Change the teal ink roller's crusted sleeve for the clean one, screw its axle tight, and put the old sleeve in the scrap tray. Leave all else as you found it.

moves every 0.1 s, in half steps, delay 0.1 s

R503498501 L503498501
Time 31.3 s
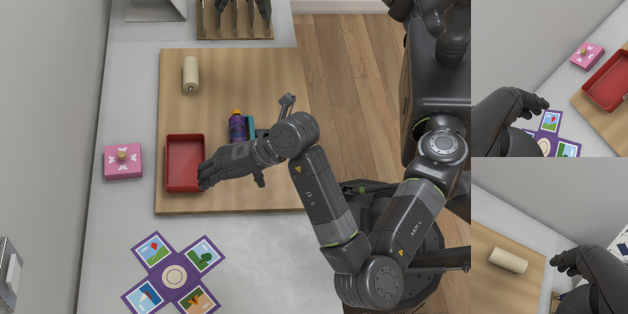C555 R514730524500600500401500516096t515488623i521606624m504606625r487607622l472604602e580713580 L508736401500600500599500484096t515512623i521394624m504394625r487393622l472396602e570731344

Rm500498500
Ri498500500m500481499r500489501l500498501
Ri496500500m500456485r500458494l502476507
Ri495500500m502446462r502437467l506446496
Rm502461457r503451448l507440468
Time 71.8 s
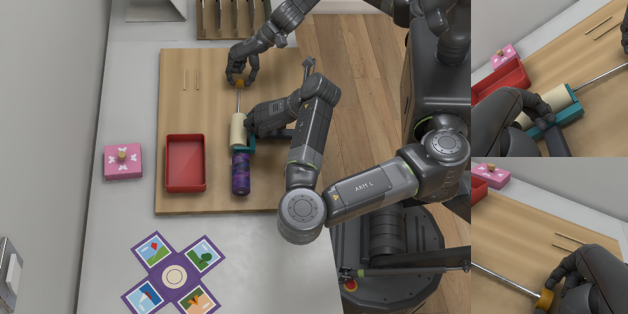C555 R515780510494595469400495504015t515526624i515568625m506544574r490540566l478539560e590743588 L532773465501599516600500498050t515487624i524420625m506423624r490460566l479460559e542737380

Rt500503500i500496500
Rt500500501i500501500
Rt501505499i501494499m500500499r500500499l501500499 Lt500501499m500485505
Rt501513496i502486496m500500497r500500497l501500497 Lm500484505
R497496497502500499500t502519494i503481494
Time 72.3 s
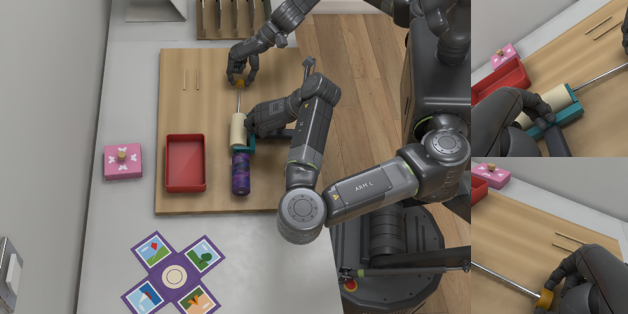C555 R516780510494595469400495504011t515528624i515566625m506544574r490540565l479539559e590743588 L532773465501599516600500498050t515486625i524420625m506423624r490460566l479460559e542737380

R495490493508498499500m500500497r500500497l501500497
R493486483511496500500t502518494i503481494m500500497r500500497 Lm501484505
R495488470511496500500m500500497r500500497l500500498 L504532499m501483505
R495492465508498499500m500500497r500500497l500500498
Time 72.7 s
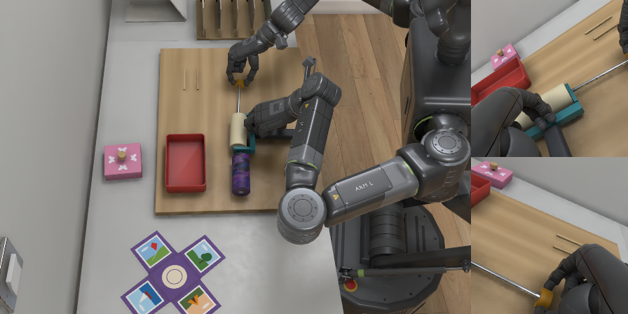C555 R515778508494596474400494502009t516530624i516565625m507544569r490540561l479540555e587741586 L532773465501599516600500498051t515487624i524420625m506422624r490460566l479460559e542737380

Rm500500497r500500497l500500498
Lm500482505
Rm500500497r500501498l500501498
hold
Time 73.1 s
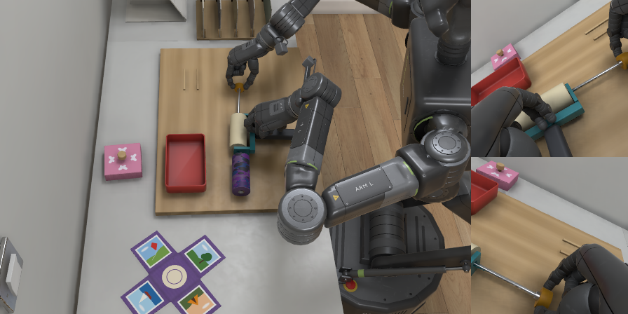C555 R515778505495597476400495502009t516530624i516565625m507544566r491540558l479540553e584741584 L532773465500599516600500498051t515487624i524420625m506422624r490460566l479460559e542737380

hold
Rm500501498r499501499l500501499 Lm500481504
R497502499
R496504500
Rr500501499 Lm500481505
hold
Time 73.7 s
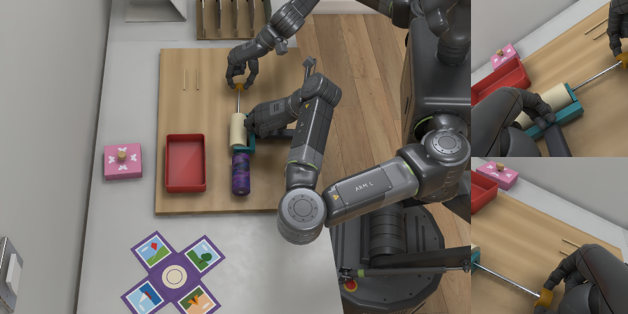C555 R515778505495597476400495502010t516530624i516565625m507545563r490542557l478541551e584741584 L532773465501599516600500498051t515486624i524420625m506421624r490460566l479460559e542737380

hold
R496498469498498501500
R495498438
R494498414
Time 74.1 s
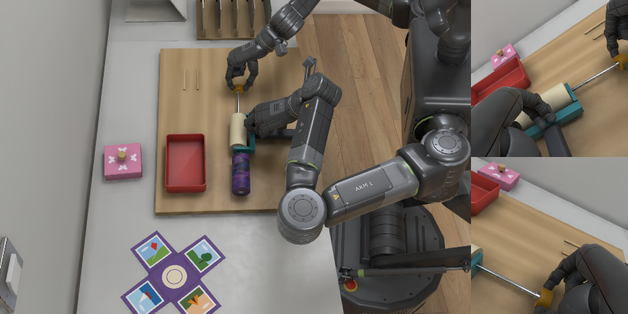C555 R515778502494597475400495501010t516530624i516565625m507545563r490542556l478541551e583742583 L532773465501599516600500498051t515486624i524420625m506421624r490460566l479460559e542737380

R495500416
R495500433
R496500452 Lm500482505
R496500469
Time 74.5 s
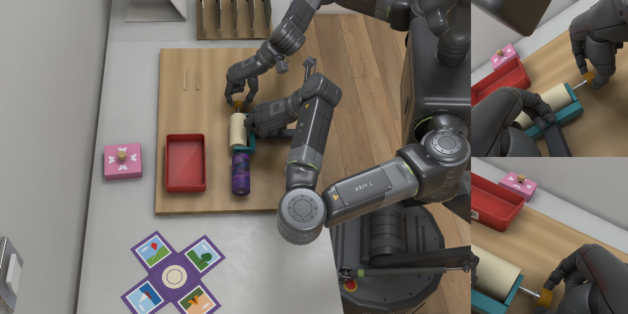C555 R514778487494597475400495501010t515530624i516565625m507545563r490542556l478541551e572743572 L532773465501599516600500498051t515487624i524420625m506421624r490460566l479460559e542737380

R498500479
R499500487
R497500493499500498500
R494500496500500485500
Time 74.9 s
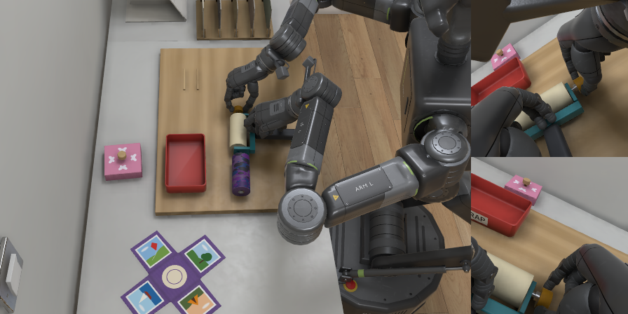C555 R514777484495597475400495501010t516530624i516565625m507545563r490542556l478541551e570743569 L532773465501599516600500498051t515487624i524420625m506421624r490460566l479460559e542737380

R490502497500500472500
R488502498500500461500
R490502497498498462500
R493502498498498473500
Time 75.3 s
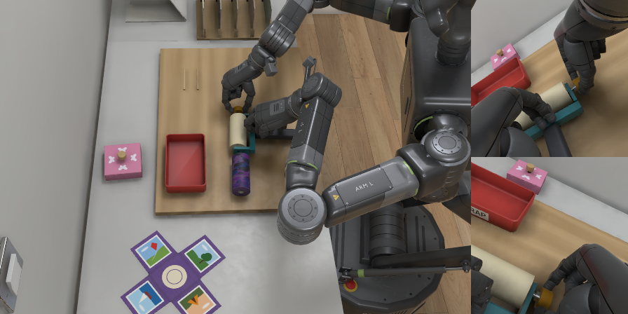C555 R513778484512596475401512501010t515530624i516565625m507545563r490542556l478541551e568741567 L532773465501599516600500498051t515487624i524420625m506421624r490460566l479460559e542737380

R497502499499500487500
hold
R499500498
hold
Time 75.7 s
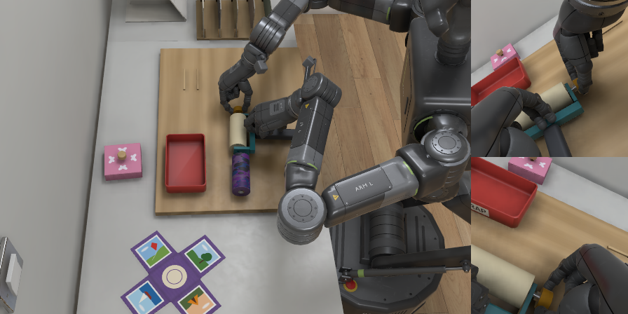C555 R513777484520595475402521501010t515530624i516565625m507545563r490542556l478541551e566740564 L532773465501599516600500498051t515487624i524420625m506422624r490460566l479460559e542737380

Rt501509498i501490498
Rt501500500i500499500
R499498498t500499500i500501500
Rt500498500i500501500
R499502498500500504500t500498500i500501500
R504508499501500513500t500497500i500502500
R506516500502502521500t500497500i501503499
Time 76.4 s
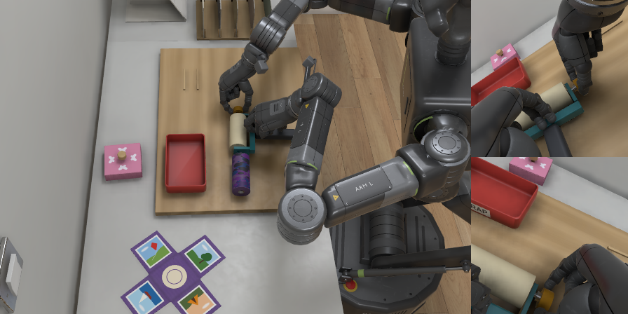C555 R513777483519595475402520501014t515527624i516568626m507545563r490542556l478541551e566740564 L532773465501599516600500498051t515487624i524420625m506422624r490460566l479460559e542737380

R504522500503502523500
R490522502501500519500
R468518502t500498500i499500500m500499505r500498503l500499503
R460502501m500498507r500498506
